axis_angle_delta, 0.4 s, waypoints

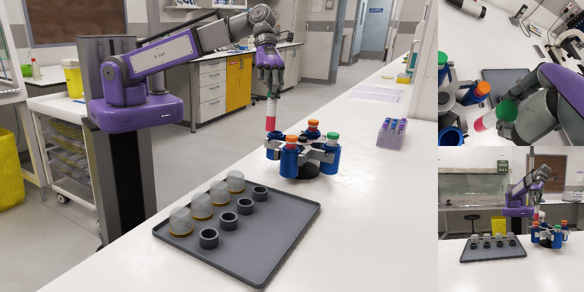R 602 261 253, 0 0 -100, 90 -44 1, 27, tips 15 26 122, 23 67 123, 6 68 123, -8 29 64, -17 31 56. Base. Camera 1284 -375 454, -78 51 -37, 55 84 0

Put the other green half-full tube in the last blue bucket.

position: -2.7 4.6 -1.4; rotation: 0.92 -0.32 0.22 0.8; gripper: 1.3; thumb: 0.1 1.3 -0.3; index: -0.1 -0.6 -0.1; middle: 0.0 -0.8 -0.2; ring: 0.0 0.0 -0.1; little: 0.1 0.0 0.1
base: 0.0 0.0 0.0
